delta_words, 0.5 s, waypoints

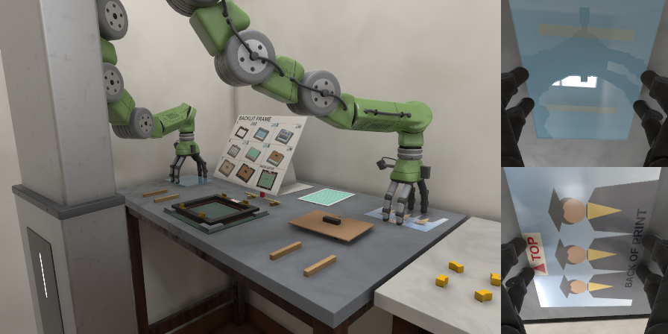R 416 303 844, 0 100 0, 79 0 62, 117, tips 18 -67 146, 18 66 147, -18 66 147, -18 -66 147. L -257 290 1291, 0 100 0, 73 0 68, 114, tips 18 65 146, 18 -65 147, -18 -65 147, -18 65 147. Base. Camera 1167, 0 19 98, 100 2 0

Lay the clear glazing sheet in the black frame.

R down 3 away 1 tipaway 0 close 26t500511500i500489501m500489501r500511501 L down 3 tipaway 0 close 23t500493500i500509500m500509500r500491500 B500500500
